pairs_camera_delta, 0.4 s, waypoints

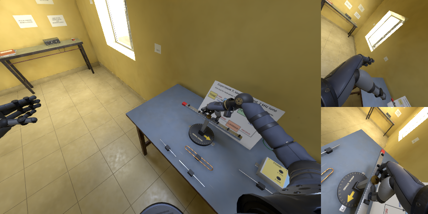R 295 65 723, 1 71 71, -70 -50 51, 19, tips 16 23 106, 17 71 108, 7 43 73, -10 41 62, -22 39 56. L -394 6 364, 79 -35 50, 61 54 -59, 96, tips 15 12 123, 21 -106 124, 4 -106 125, -13 -107 122, -28 -104 102. Base. Head -12 45. Camera 755, 0 -70 -71

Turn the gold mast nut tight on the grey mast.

R: position x=-3 y=-1 z=+0 rotation rx=+0.4 ry=-35.3 rz=-34.9 grip=-7 thumb thumb_x=+1 thumb_y=+5 thumb_z=+0 index index_x=+0 index_y=-5 index_z=+0 middle middle_x=+0 middle_y=+1 middle_z=+2 ring ring_x=+0 ring_y=+0 ring_z=+4 little little_x=+1 little_y=+0 little_z=+3 | L: position x=-1 y=+0 z=+1 | base forward=+0 left=+0 turn_left=+0.0
